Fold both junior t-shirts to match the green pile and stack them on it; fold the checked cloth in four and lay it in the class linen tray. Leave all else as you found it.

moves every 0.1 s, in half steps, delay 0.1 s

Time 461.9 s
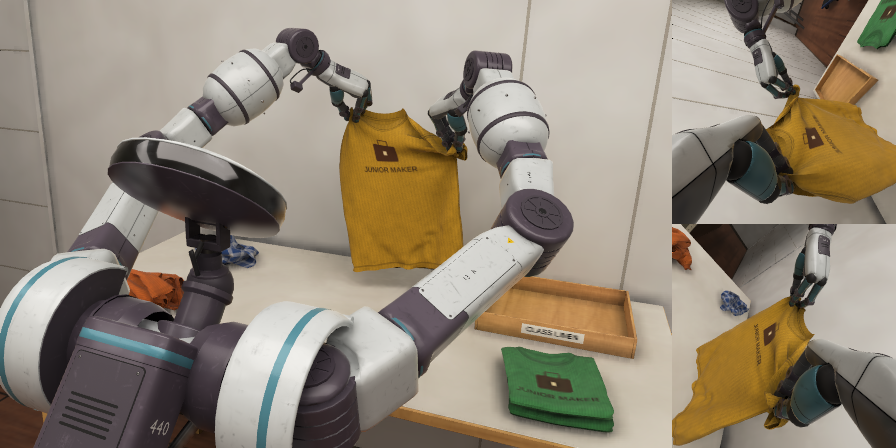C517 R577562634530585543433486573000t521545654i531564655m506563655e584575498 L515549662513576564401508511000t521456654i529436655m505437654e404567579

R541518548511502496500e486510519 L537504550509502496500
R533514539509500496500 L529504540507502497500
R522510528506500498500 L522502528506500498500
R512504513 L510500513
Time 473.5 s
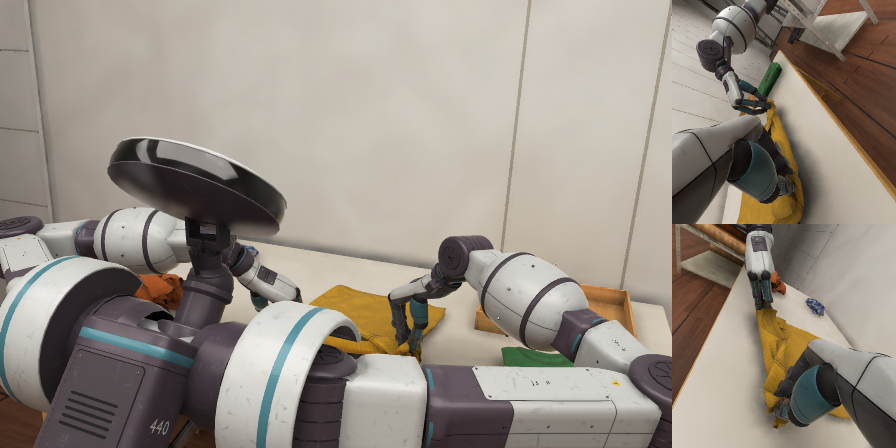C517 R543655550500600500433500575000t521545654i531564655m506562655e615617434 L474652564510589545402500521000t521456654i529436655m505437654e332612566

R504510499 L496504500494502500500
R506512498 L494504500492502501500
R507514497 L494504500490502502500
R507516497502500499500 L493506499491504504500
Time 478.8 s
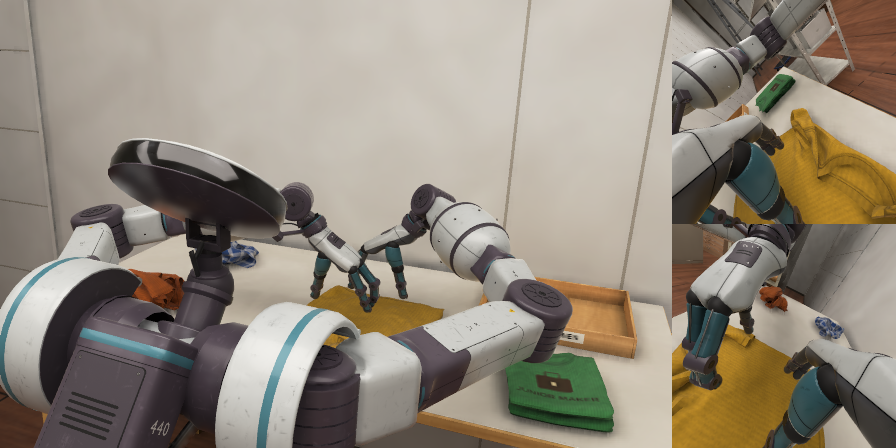C517 R530649608495599490411500546115t522490653i530626655m506626654e590616499 L508646583506599516408499540115t521509653i530374655m506375654e371609584

R481516523 L515520511
R490508508
L502504499
R500500500
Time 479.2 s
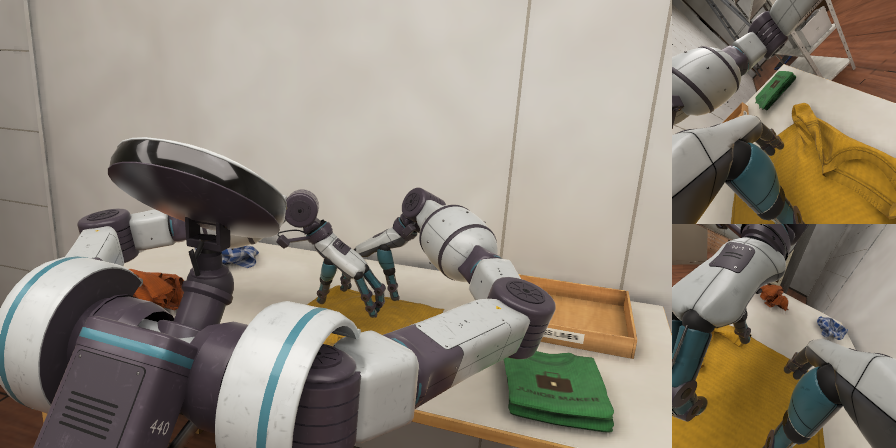C517 R526652613496599490410501544115t522490653i530626655m506626654e584617504 L511650586507598516409500540115t521509653i530374655m506375654e374611584

L500500500
R500502500 L498500501t500499500i500501500m500502500
R499508496502498499500 L490504502498492501500t500495500i500505500m500505500
R495512493 L479510502498482501500t500492500i500508500m500508500e476492494
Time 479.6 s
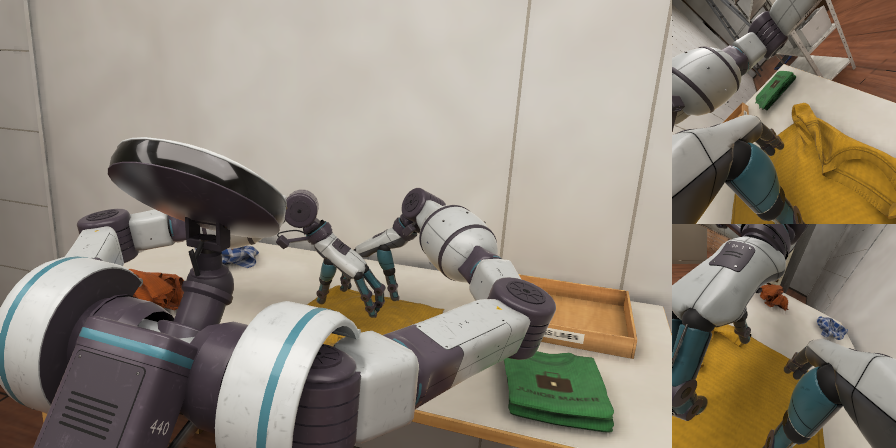C517 R526653613496599490410500544115t522490653i530626655m506626654e584617504 L511650586507598516408500540113t521509653i530375655m506375654e374611584

R494518490502500499500 L475516502496476501500t500490500i500510500m500510500e465492493
R492522490504500500500 L475520502496474500500t500496500i500504500m500505500
R495524493504500500500 L479526502496480500500t500496500i500504500m500504500
R499524496504500499500 L487526501496488501500t500497500i500501500m500501500
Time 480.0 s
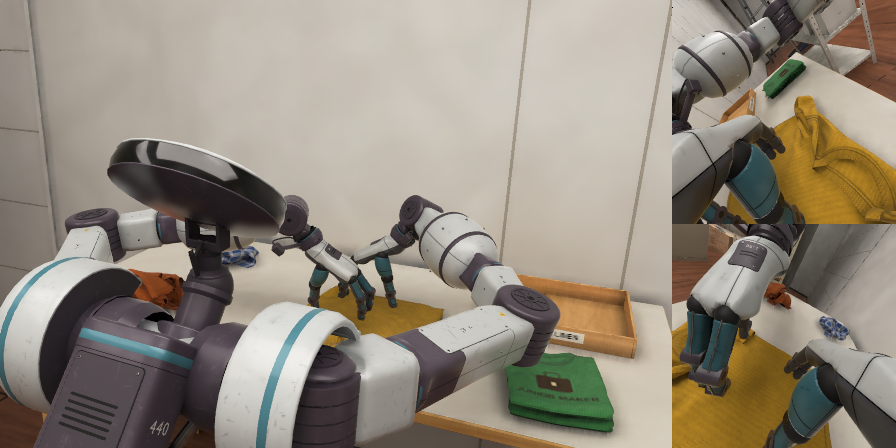C517 R525657611496600493410500544115t522490653i530626655m506626654e586620502 L505654586503599514403500523094t521500653i530384655m506385654e368611583

R500524500504500499500 L493530499496494501500t500491501i500505501m500503500
R500526500504500499500 L496534500496496501500t500499500i500501500m500501500
R500522500504500499500e504506494 L497534499496498500500t500497500i500502500m500502500
R500516500504500499500e504500494 L499526498t500493500i500505500m500503500
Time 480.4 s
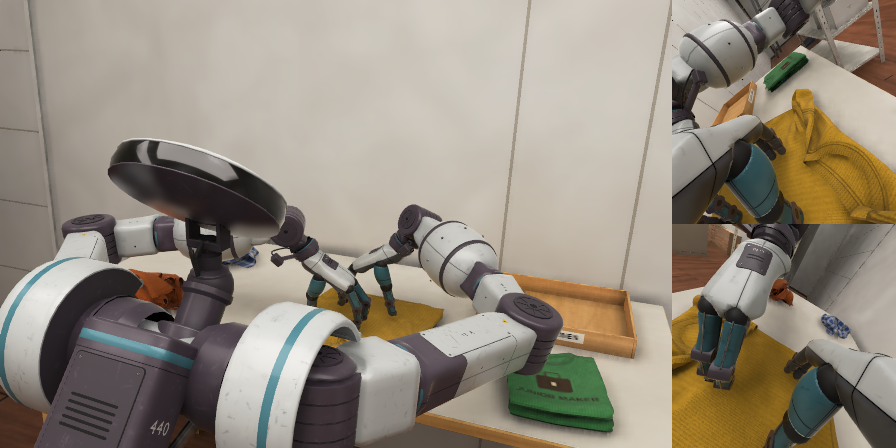C517 R525662610498600496410500544115t522490653i530626655m506626654e587623501 L504661586502599511402500518087t521494654i530388655m506387654e366614582

R499508498 L499516498498500501500t500502499i500499499m500499500
Lm500499500
hold
Lt500503500
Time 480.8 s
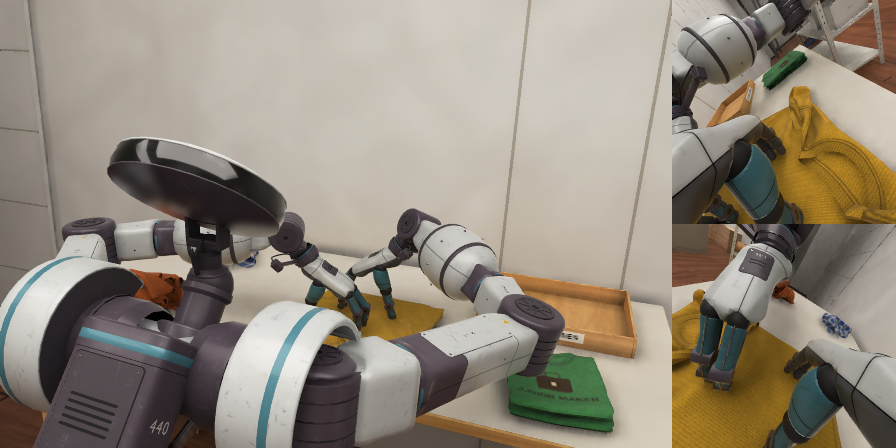C517 R525664610498600497410500544115t522490653i530626655m506626654e588623500 L504664585502599510402500518088t521495653i530387654m506387654e365615582

hold
R500502500
R500504500
R500506500
R500506500
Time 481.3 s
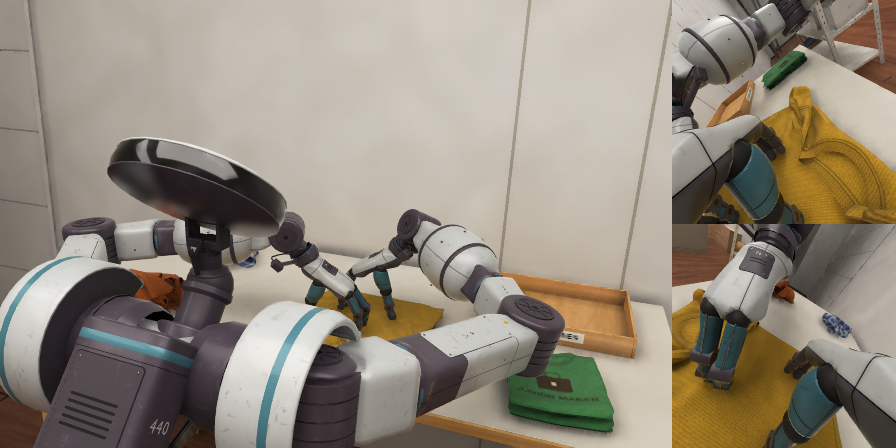C517 R525664610498600497410500544115t522490653i530626655m506626654e588624500 L504664585502599510402500518090t521497653i530387654m506387654e365615582

R500504500
R500504500
hold
hold
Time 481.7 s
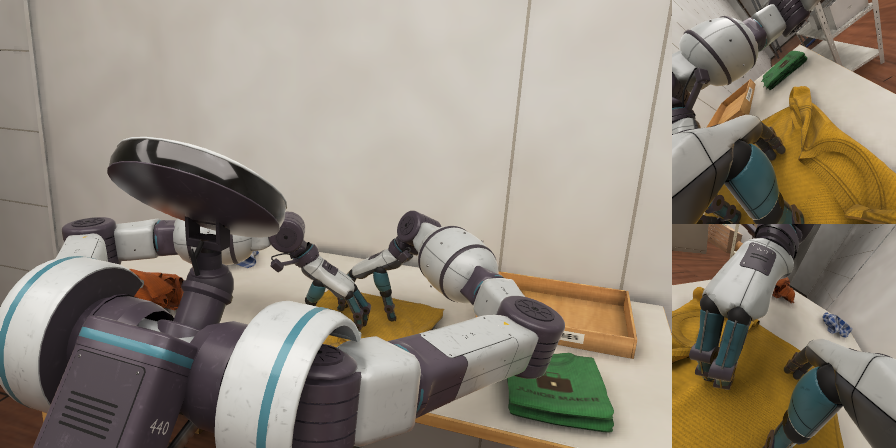C517 R525665610498600497410499544115t522490653i530626655m506626654e588624499 L504663585502599510402500518090t521497653i530387654m506387654e365615582

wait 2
R501502502
R503502512
R504504522
R507504527
R509504529t499500500
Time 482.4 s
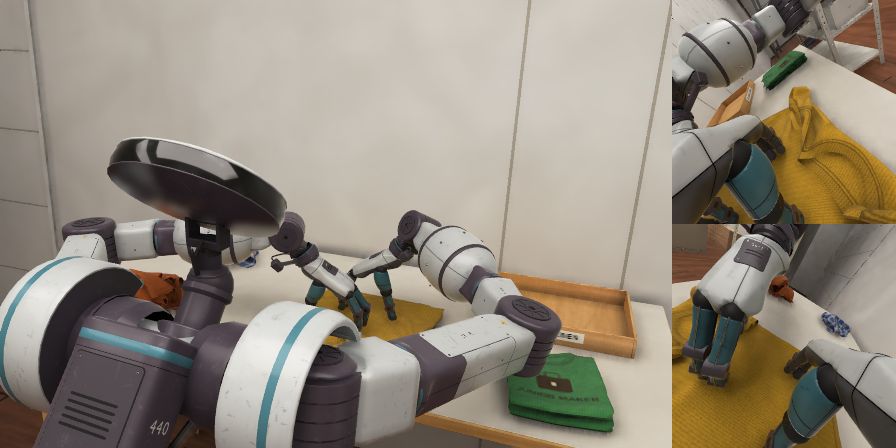C517 R525665613498600497410499544115t522490653i530626655m506626654e586624501 L504663585502599510402500518090t521497653i530387654m506387654e366615582

R507506527
R509506527
R509506527t499501500m500499501
R507506529
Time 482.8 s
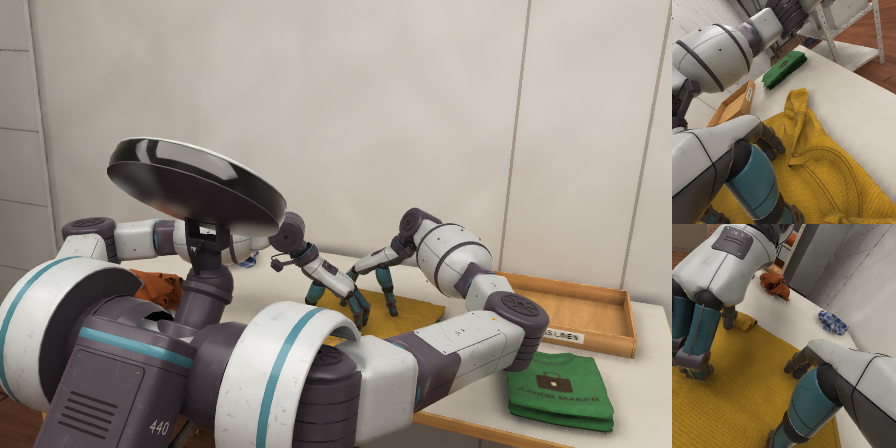C517 R527665619497600497410499544116t522489653i530626655m506626654e582624506 L504663585502599510402500518090t521497653i530387654m506387654e366615582

R509506529t499502500
R509508527
R507508517m499499500
Rm498499500
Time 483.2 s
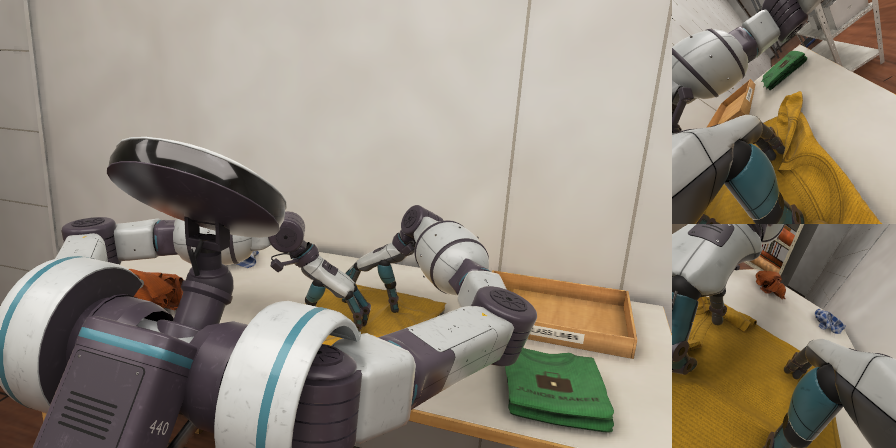C517 R528666624497600497410499544115t522490653i530626655m507626655e578624510 L504663585502599510402500518090t521497653i530387654m506387654e366615582

R501506502
Rm498499501
hold
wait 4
L499502496
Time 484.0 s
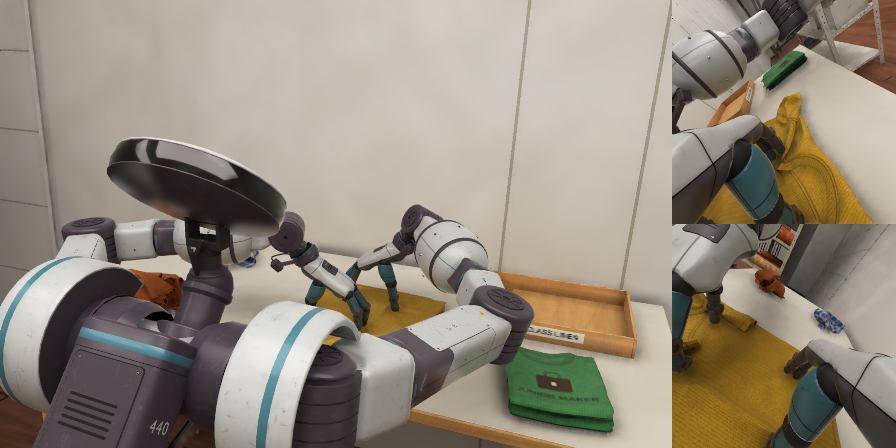C517 R528665625497600498410499543115t521491653i530626655m506626655e578624510 L504663585502599510402500518090t521497653i530387654m506387654e365615582

L498502490
L496500480498498501500
L496500474
Rt499502500m499499500 L495502467496500500500e493494499
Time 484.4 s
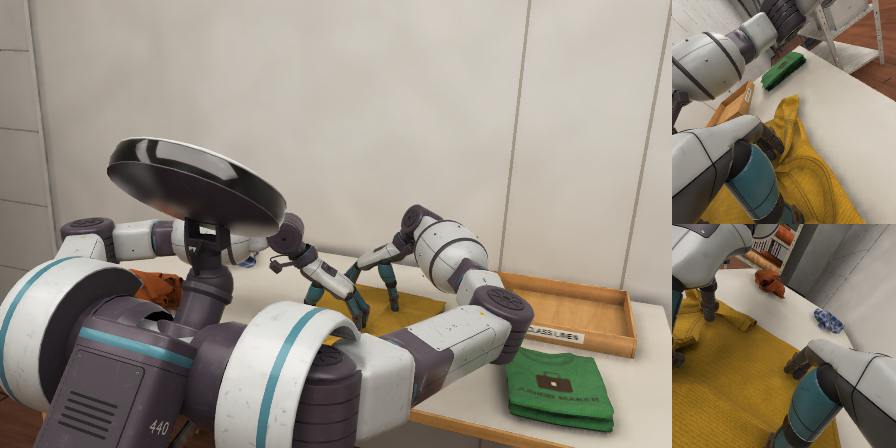C517 R528665625497600498410499543114t521491653i530626655m506626655e578624510 L503663582501600509402500517090t521497653i530387654m506387654e365615582

Rt499503500 L494502464
Rt500504501 L493502462496500500500
R503504501t500504501 L493502462494500502500
L493502462493500503500
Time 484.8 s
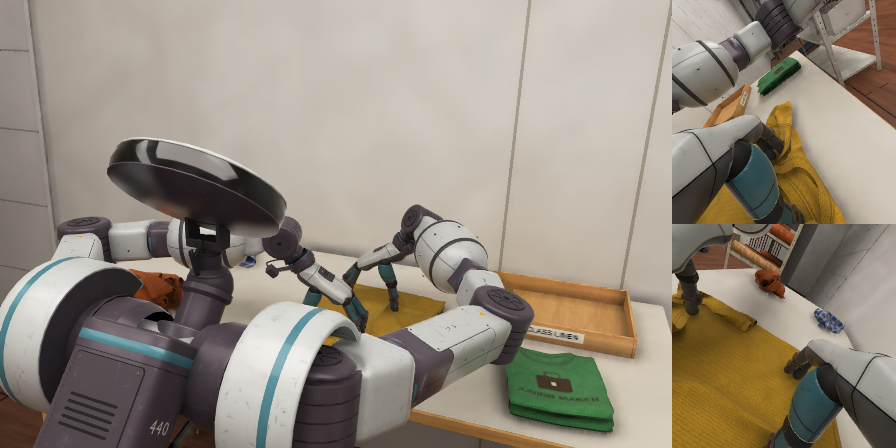C517 R528665625497600498410499543113t521493653i530626655m505626654e578624510 L502664574502600507402500517090t521497653i530387654m506387654e363615581

R500506500 L492500460492500501500
R500506500t500502500 L491502463494500500500
Rm500499500 L491502463494500500500
Rt501502500 L491502463492500501500e493496499
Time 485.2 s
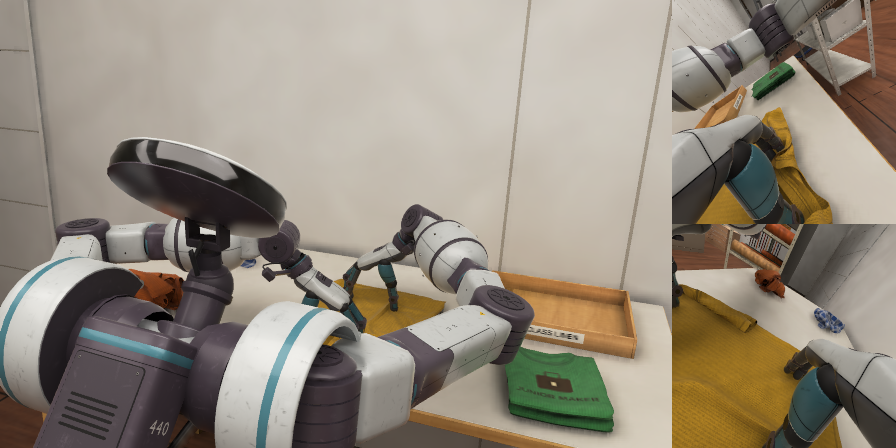C517 R528665625498600497410499544111t521494653i530626655m505626654e578624510 L500664565501600502402500517090t521497653i530387654m506387654e362616581

Rm501500500 L492500460492500501500
L492500458493502503500
R500504500 L491502456491502504500
L491502456488502503500
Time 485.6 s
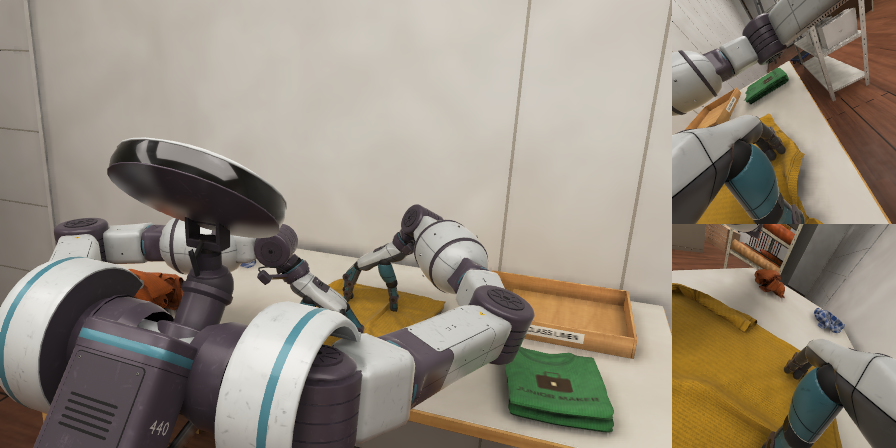C517 R528666625498600497410499544110t521495653i530626655m506626654e578624511 L498664555499600497402500518090t521497653i530387654m506387654e362615581

L489500457487502501500
L491500461488504503500e500502500
L491502463488504503500
Rt501501501m500499501 L493502466490502502500
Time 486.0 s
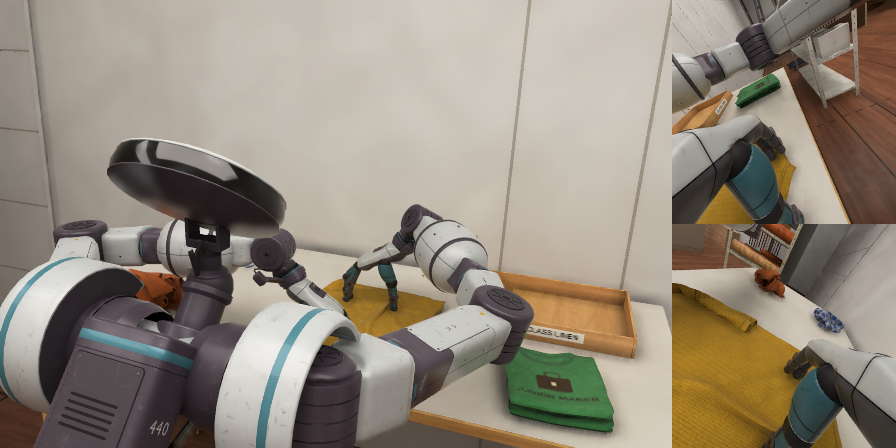C517 R528665625498600497410499544110t522495653i530626655m506626654e578624510 L496664546498599488402500520090t521497653i530387654m506387654e361617580

L491500473492500501500
L493494481493500503500
Rt501500500 L492488486494502502500
L493476488496502501500
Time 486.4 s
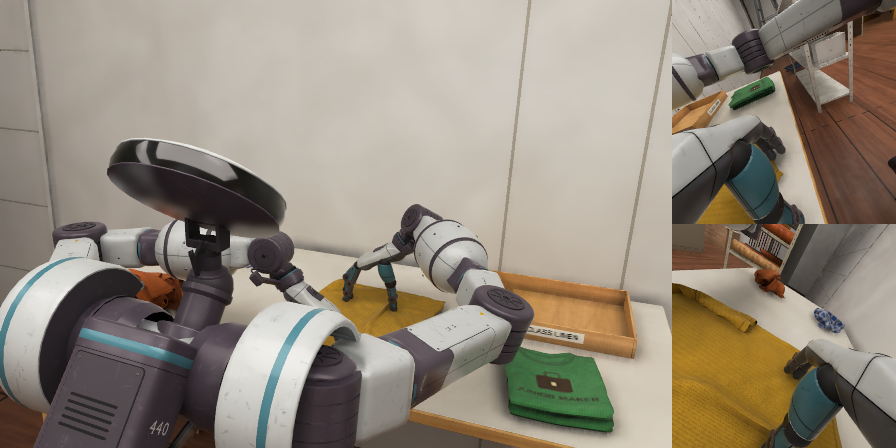C517 R528665625498600497410499544110t522495654i530626655m506625655e578624511 L494663540496598483402500520090t521497653i530387654m506387654e361618580

L492464490496500501500e496480500
L493458494e494476500
L495460498497500499500e493480499
L496472500
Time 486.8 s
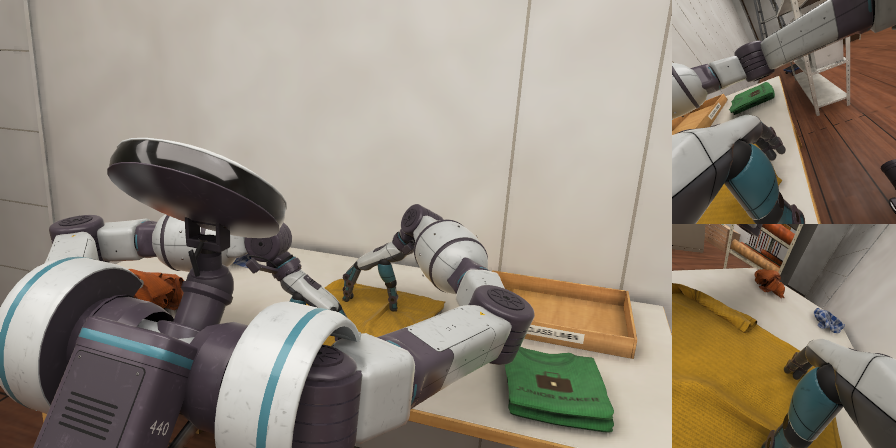C517 R528665625498600497410499544110t522495654i530626655m506626655e578624511 L493655538496598481402500521090t521497653i530387654m506387654e360614580

L496480501498500501500
L498490501
hold
hold
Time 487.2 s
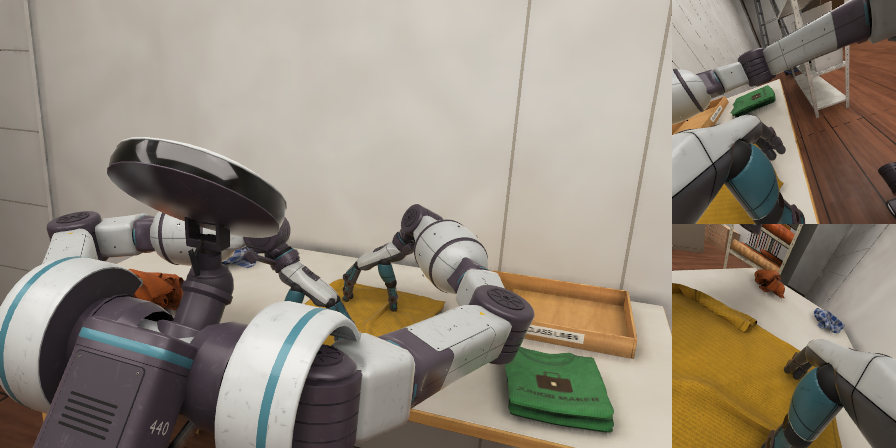C517 R528665625498600497410499544110t522495654i530626655m506626655e578624510 L492651538496598480402500521090t521497653i530387654m506387654e359612580

hold
Rm500500499
L501502502
hold
L501500502
Rm500500501
hold
R502502499 L503500501t500498500i500503500m500502500
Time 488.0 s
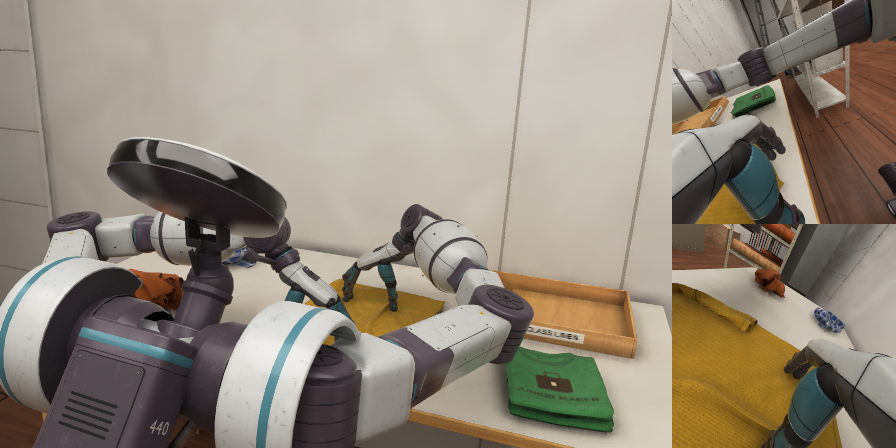C517 R528666625498600497410499544110t522495654i530626655m506626654e577624511 L492651538496598480402500521090t521497653i530387654m506387654e359612580

R504484500 L518494501503500501500t500494500i500507500m500505500
R507462501 L534486504504500500500t500491500i500510500m500509500
R508448503t500498500 L540482503504500500500t500489500i500511500m500510500
R507452501t499496500e500468504 L536482503504500499500t500489500i500511500m500511500
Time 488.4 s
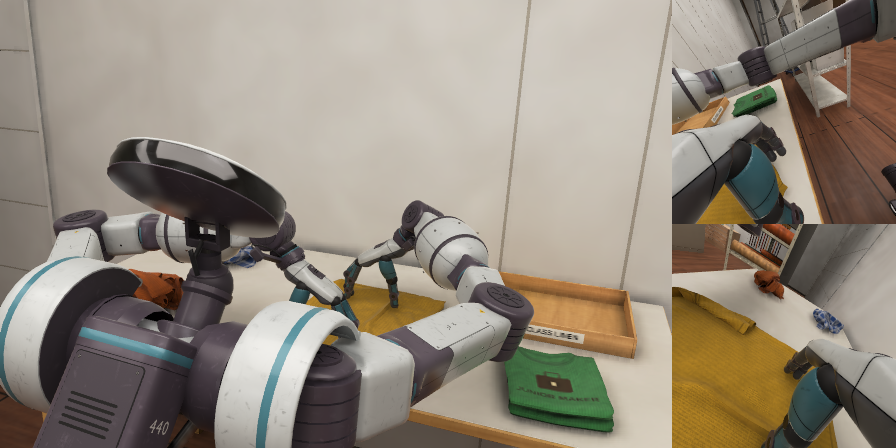C517 R529662625498600497410499544110t522495654i530626655m506626655e577622511 L496650539496598481402500521079t521492653i530393654m506392654e364611581

R503470501t499496500e500478504 L522488500t500489500i500511500m500511500
L506496500502500499500t500490500i500511500m500511500
Rt500499500 Lt500491500i500511500m500511500
Lt500491500i500504500m500505500
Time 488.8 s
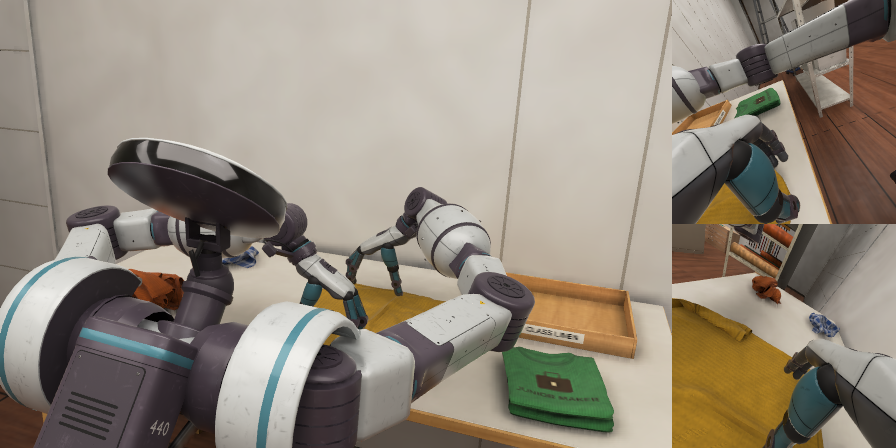C517 R530655626498600497410500544115t521490653i530626655m506626655e577618512 L501647539496598483402500521052t521479653i530407654m506406655e369609583

Lt500493500i500504500m500505500
Lt500497500m500503500
Lt500501500i500499500m500501500
R503500501t500502500i500498500m500499500 L503500501t500496499i500503500m500502499
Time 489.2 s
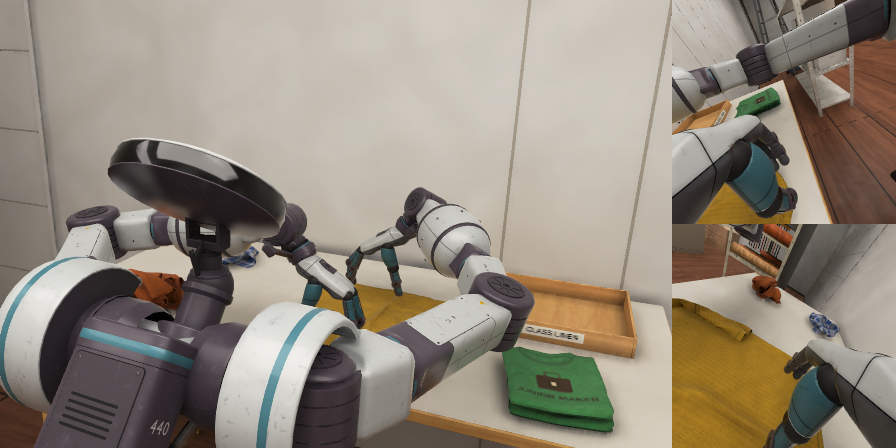C517 R530655626498600497410500544115t521490653i530626655m506626655e577618512 L501647539496599483402500521037t522471653i530414654m506413655e369609583

R511498500502502499500t500505500i500495500m500495500 L512500504502500499500t500500499i500499500m500501500
R523494499t500508500i500492500m500492500 L524500506t500494499i500504500m500503500
R539492500504506499500t500510500i500490500m500490500 L538500508506500498500t501489498i500507499m500504499e535490507
R548490500505508496500t500510500i500490500m500489500 L550500512508502499500t501486497i500509498m500505498e545484510
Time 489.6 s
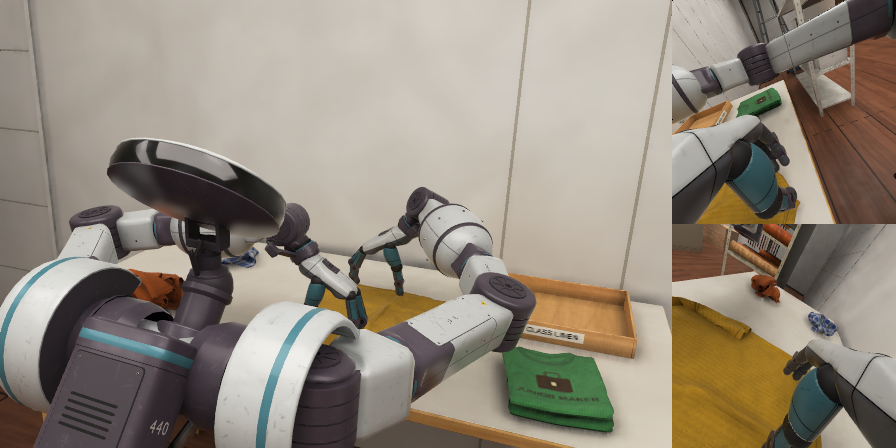C517 R532654626498600498410500545105t522496653i530620655m506621655e578618511 L503647540496599484402500521034t522469652i530414654m506415654e371609584

R555488497505508496500t500511500i500489500m500489500 L557500514508502499500t500503501i500498500m500499500
R555488497506506498500t500511500i500489500m500489500 L559500513507500497500t499509502m500497501
R553492498506506498500t500511500i500489500m500489500 L556502512507500497500
R551492499503506497500t500510500i500489500m500489500 L553500513507500497500i500498501
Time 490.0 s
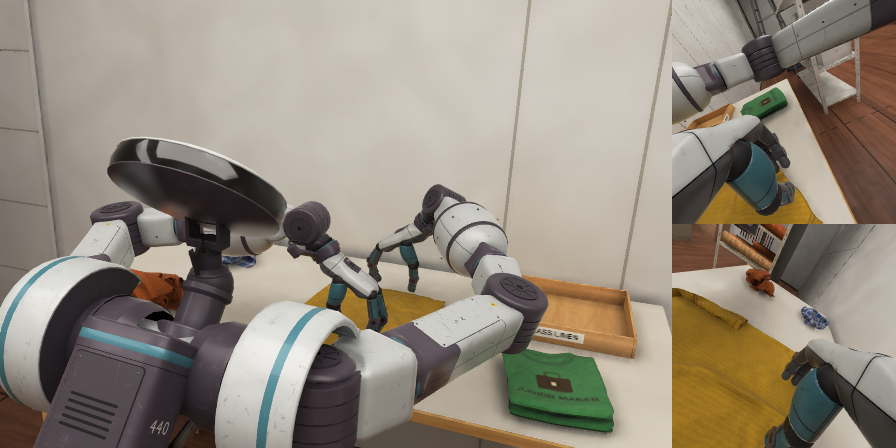C517 R544652626501600501413500549078t522509653i530607655m506608655e582617507 L515647543497599489402500522028t522465652i530417654m506416654e383607586

R548494500503504497500t500509500i500489500m500489500e512488487 L550498512507500497500
R543494500505504496500t500509500i500489500m500489500 L550498512507500497500
R543494500t500509500i500489500m500489500 L548500511507502497500e544490502
R540498499504502499500t500509500i500494500m500489500 L545500510506502498500e541492501
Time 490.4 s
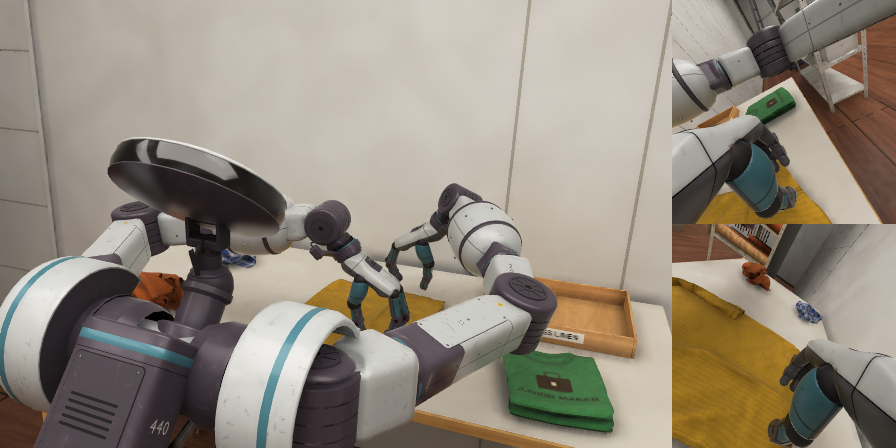C517 R554650626503600504415500553053t522520653i530593655m506594655e585615504 L527647546499600494402500522034t521469653i530415655m506415654e394606587

R537500500504502499500t500510500i500494500m500495500 L543500511506500498500e539494500
R535498501t500500499i500497500m500499500 L541500510e536496498
R530498501501502497500t500505499i500492499m500497499 L538500508504500499500e530494499
R527498502t500501500i500499500m500498500 L536500509e530498499
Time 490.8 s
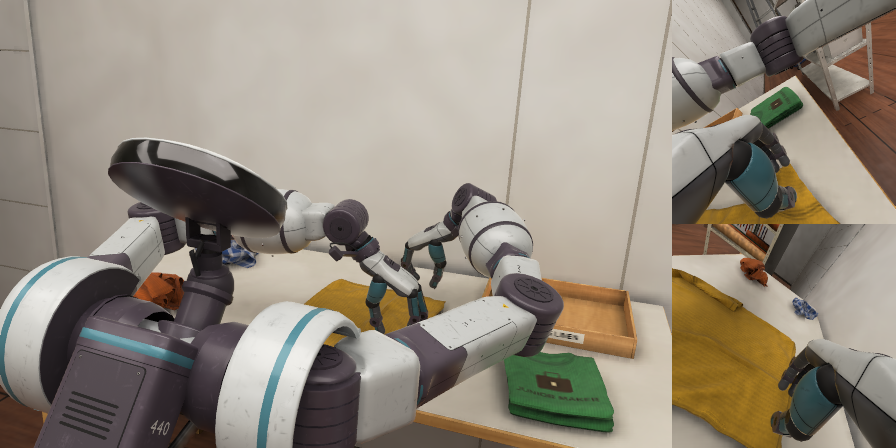C517 R563650626504600506416500554034t522530653i530585655m506585655e587614502 L536647549499600498403500523034t521469653i530415655m506415654e403605587

R527500502t500501500i500498500m500499500 L533500508
R524502501t500508499i500496499m500497499 L533502506502500499500
R520508503502500499500t500502500i500501500m499500500 L532510509
R516514502502498499500m500500501 L528520506501498497500
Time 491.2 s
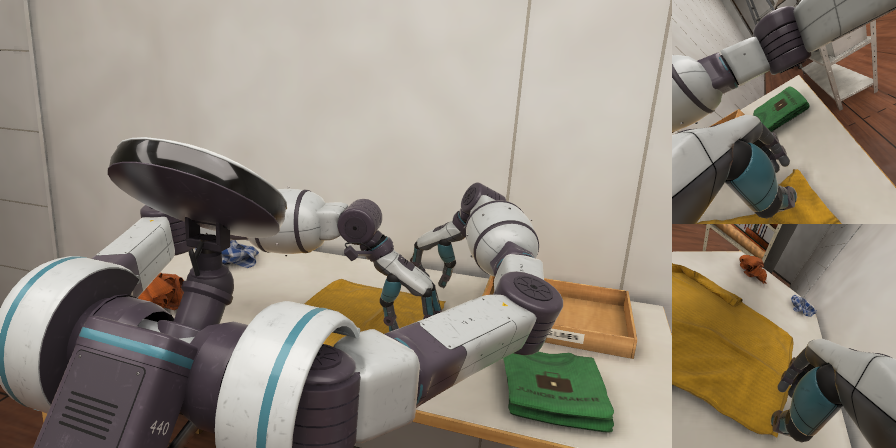C517 R569650626505600507416500554030t522532653i530581654m506583654e586614502 L544647551499600499403500523034t521469653i530415655m506415654e410604586

R516524502m500501501 L522534506
R512532504500496500500 L519542505500498500500
R508528503 L515536505
R505518502500498500500 L510524503e506506500
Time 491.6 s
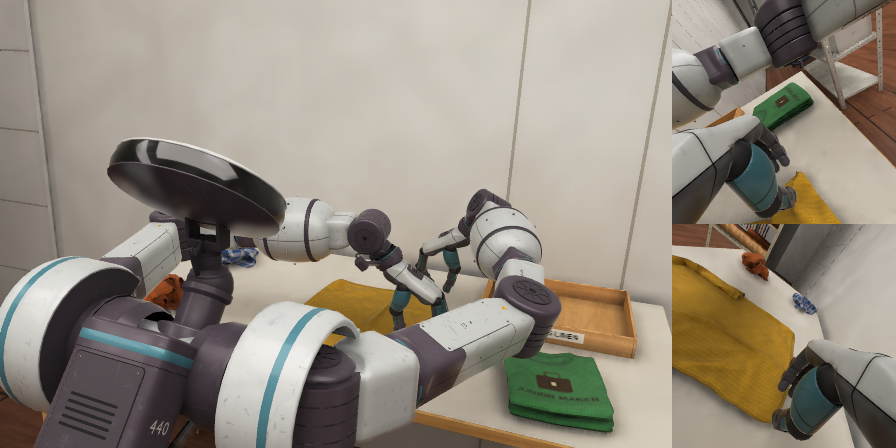C517 R572655627505600508415500553029t522533653i530583655m506583655e586616503 L549654552500600500402500522034t521469653i530415655m506415654e414608586

R502508499 L502512499
hold
hold
hold
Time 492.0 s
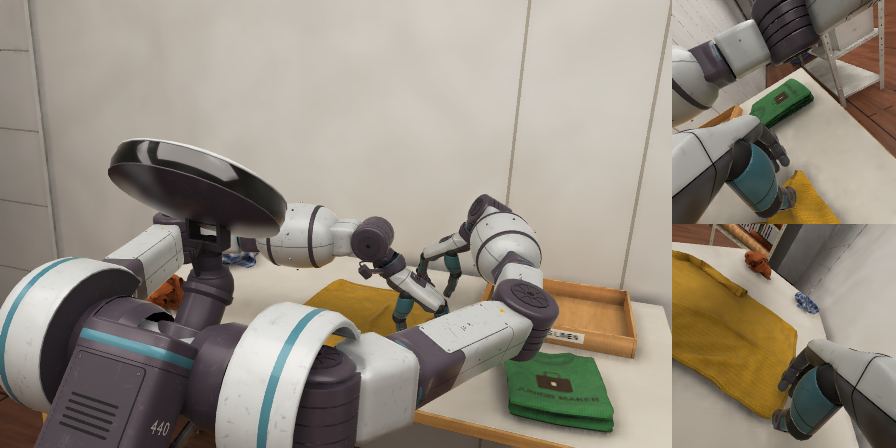C517 R573657627504600508414500552029t522533653i530583655m506583655e585618503 L550657552500600500402500521034t521469653i530415655m506415654e415609586

R502510499 L501510502
R503518497 L503518501
R502524495 L502522499
R500522496 L502522499
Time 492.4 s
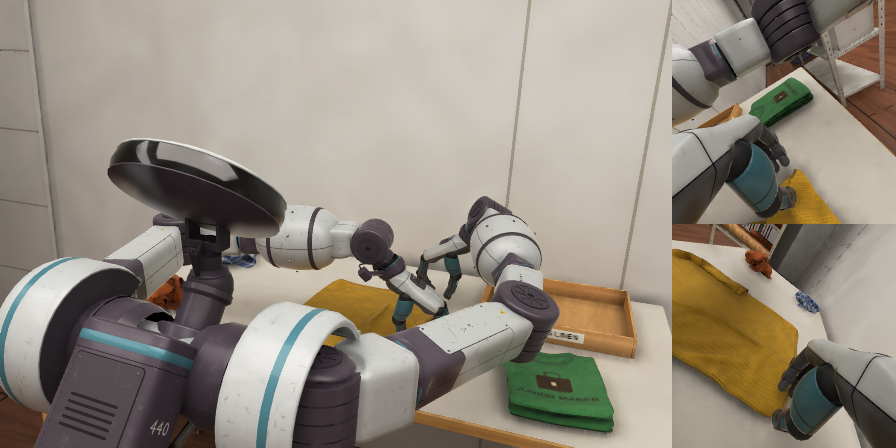C517 R573659627505600508415500552029t522533653i530583655m506583655e586619503 L550659552500600500402500521034t521469653i530415655m506415654e415611586

R500520496e504506494 L502522499
R501518497e503502497 L502520499
R501512497 L500512500
hold
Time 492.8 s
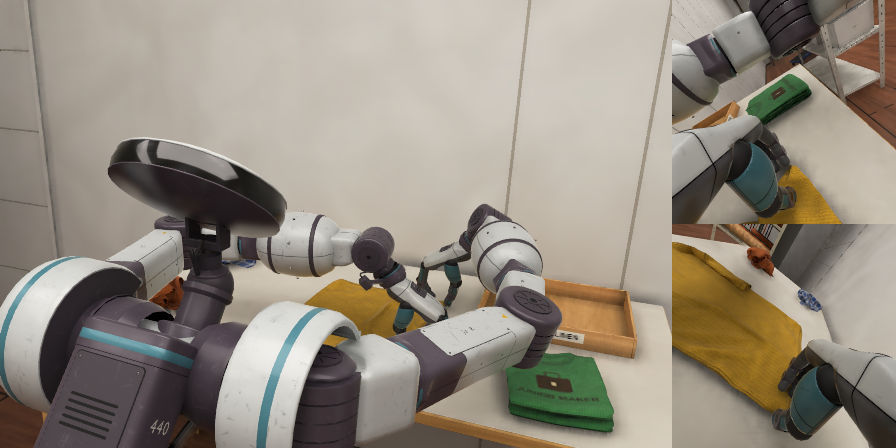C517 R573664626505600508414500552029t522533653i530583655m506583655e587620502 L551664552500600500402500521034t521469653i530415655m506415654e415613586

hold
hold
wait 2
R501504502 L500502500
R501506502 L500506500
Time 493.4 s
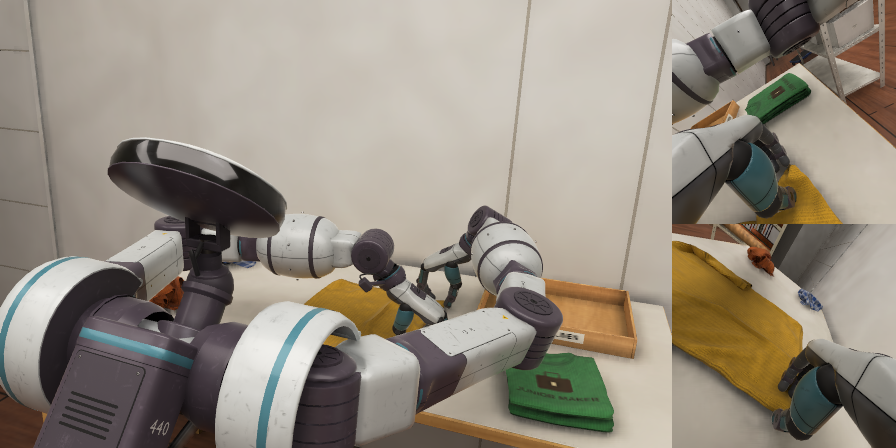C517 R573664626505600508415500552029t522533653i530583655m506583655e587621501 L551664552500600500402500521034t521469653i530415655m506415654e415613586

R500506500 L500506500
R500506500 L500506500
R502508499
Ri500501500 L500506500
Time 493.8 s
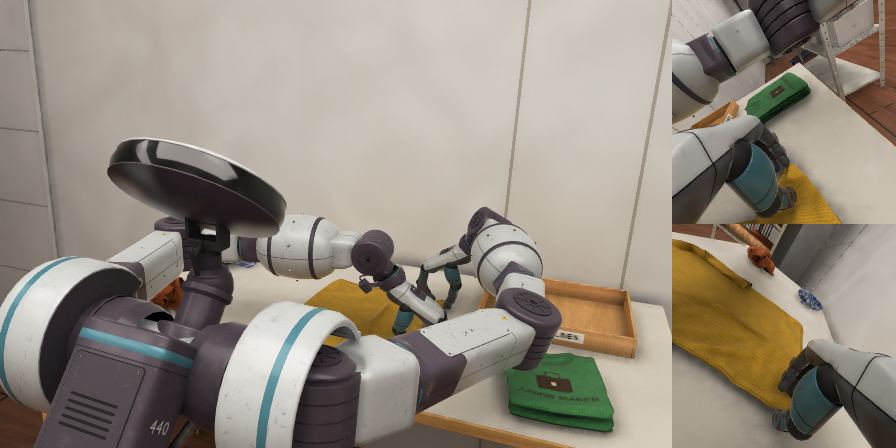C517 R573665626504600508415500552029t522533653i530583655m506583655e587621501 L551665552500600500402500521034t521469653i530415655m506415654e415614586

hold
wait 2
R501508502t500503500i500498500m500496499 L500506500499498498500t501497501i500504500m500503501
R497508503t500504500i500496500m500494499 L496506501t501495500i500506500m500504500
R495506504t500504500 L494506502m500505500
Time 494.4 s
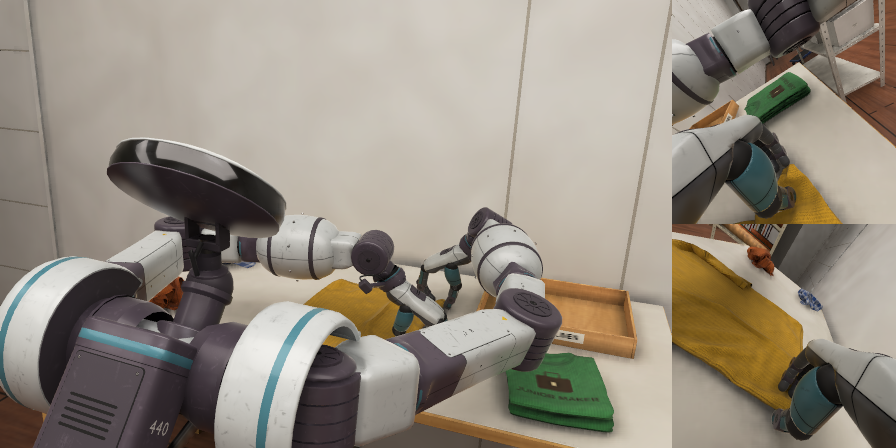C517 R573665626504600508415499552028t522533653i530582654m506582655e587622501 L550665552500600500402500521033t521469653i530416655m506415654e415614586

R497508503t500504500i500497500m500495500 L494508502t501495500i500506500m500506500
R497508503t500503500i500497500m500496500 L494506502i500506500m500505500
R497508503t500503500m500496500 L494506502t501497500i500506500m500505500
R497508503t500504500i500497500m500496500 L494506502t501496500i500506500m500505500
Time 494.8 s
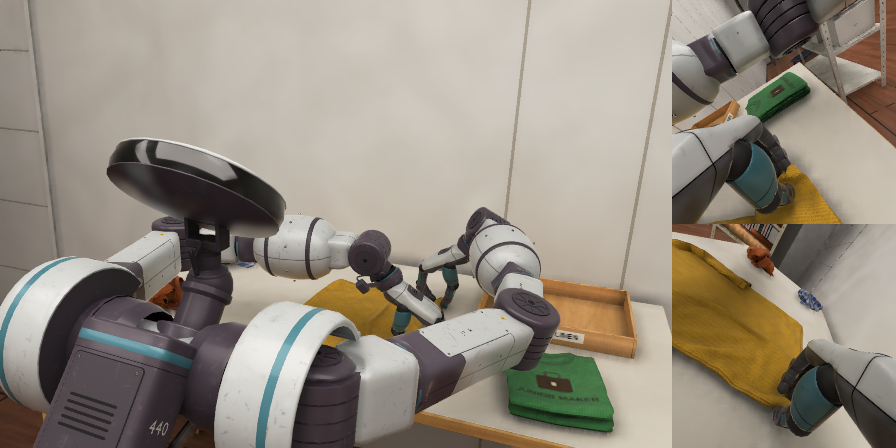C517 R572665626504600508415499552017t522538653i530577654m506576654e586622502 L549665552500600500402500521020t521463653i530423655m506422655e414614586

R497508503i500498501m500496500 L494506502t501496500i500506500m500505500
R495508504t499504500i500498501m500496500 L494506502i500506500m500505500
R495508504t499504500i500498501m500495500 L494506502t500497501i500507500m500505500
Rt500504500i500497500m500496500 L496506501t500497501i500507500m500505500
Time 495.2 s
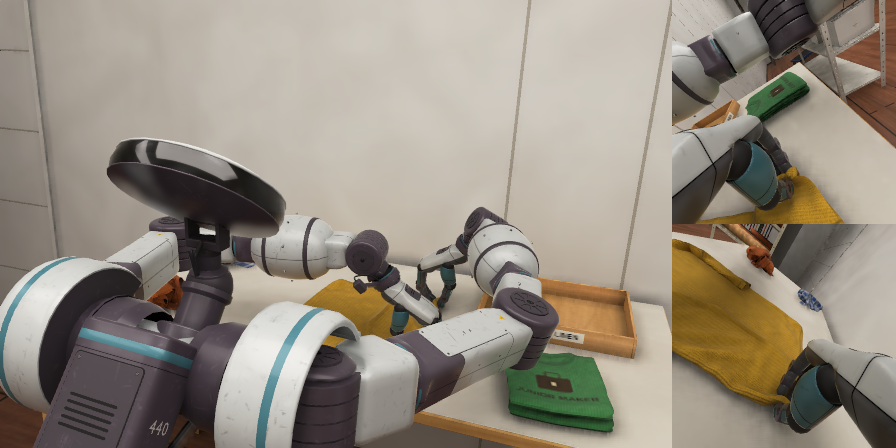C517 R571665627504600508415499552009t522542653i529573654m506571654e586622503 L548665553500600500402500521009t521458653i530430655m506428655e412614586

Rt500504500i501497500m500495500 Lt500497501i500508499m500506500
R501508502t500504500i501497500m500495500 Lt501495500m500506500
Rt500505500i500497501m500495500 Lt501494499m500506499
R503510501t500505500i500497501m500495500 Li500506498m500502499
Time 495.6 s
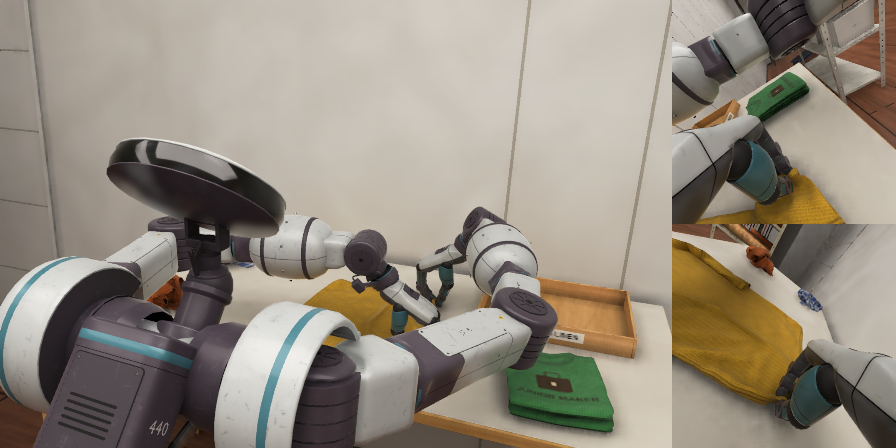C517 R570665627504600508415499552001t521546653i530569654m506565655e585622503 L547665553501600500402501521001t521456654i530435656m506434655e412614586

Rt500506499i500496500 Lt502487496i499511496m500504497
Rt500503499i500494499 Lt502480493i499515494m500506496
Rt501511497i500494498m501496498 Lt503478492i499516493
Rt501518494i499490496m501494497
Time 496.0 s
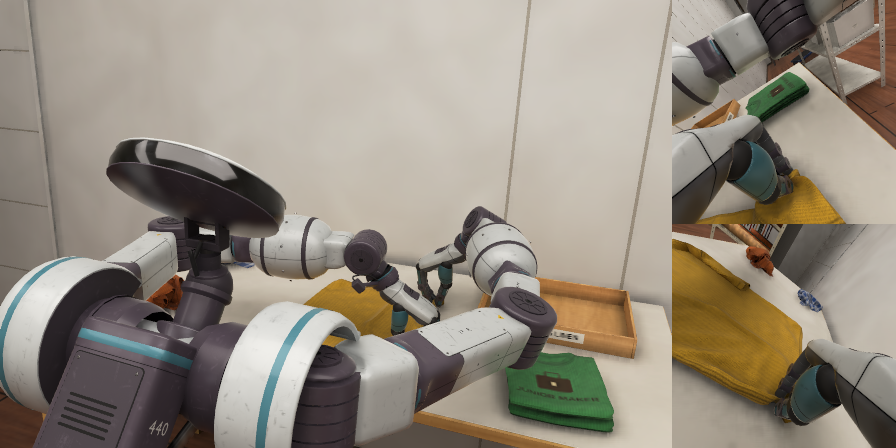C517 R570665628504600508414499552000t521546654i530566655m505563655e585622503 L547665553501600500402501521000t521455654i530437655m506436654e412614586

Rt502525492i499487495m501492496 Lm501505498
hold
hold
R503510501i499486494
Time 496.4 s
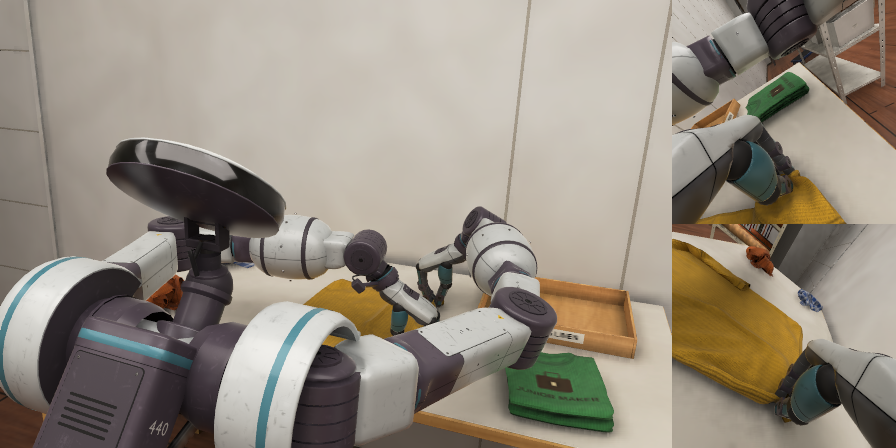C517 R570665628504600508414499552000t522547654i530566655m506562655e585622503 L547665553500600500402500521000t521454653i532437655m506437654e412614586

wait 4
R503506501 L500500500
R503504501 L499492503501502502500
R501498502 L497482503
R498492501497500499500 L495472504500502500500
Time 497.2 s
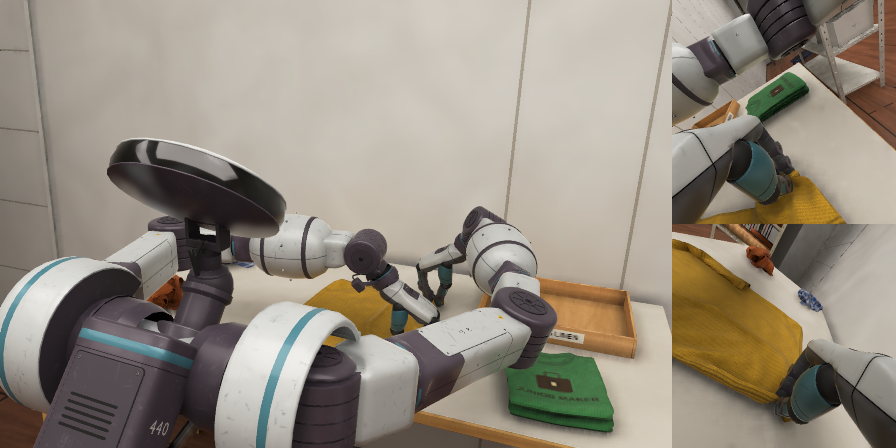C517 R570665628504600508414500552000t521548654i529566655m506562655e585622503 L547664553500600500402500521000t521454653i532437655m506437654e412614586

R496486501 L490466506500502500500
R495482504499500498500 L486464508500504500500
R493484505499500496500 L482464509499504498500
R491486504498500494500 L477466512499504496500e473488502
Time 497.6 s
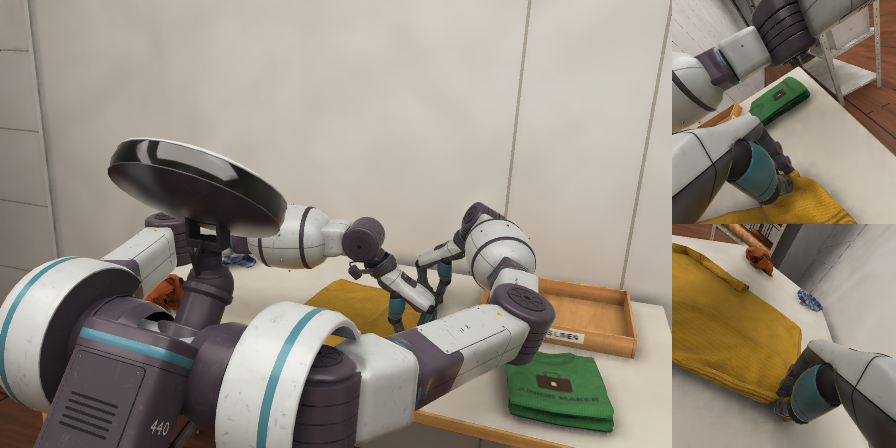C517 R570662628505600507414501552000t521548654i529566655m506562655e584620504 L545657554500600500403500523000t521454653i532437655m506437654e410611586

R487486505495500493500 L471468514498504494500e462492502
R484484509495500493500 L468472517497504493500e458502502
R482488509495500493500 L468478517496506491500e453510502
R486494508494500491500 L466482518496506491500
